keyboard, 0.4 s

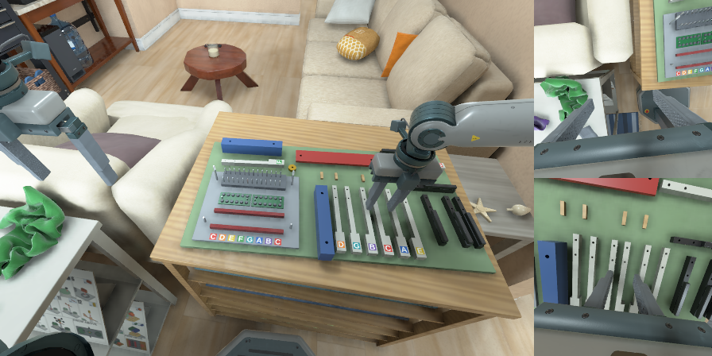R 299 534 352, 0 100 0, 100 0 -9, 45. L -366 350 299, 0 100 0, 100 0 -9, 128. Base. Camera 587, 0 77 64, 100 0 0

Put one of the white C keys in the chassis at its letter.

R> f4 s1 x29
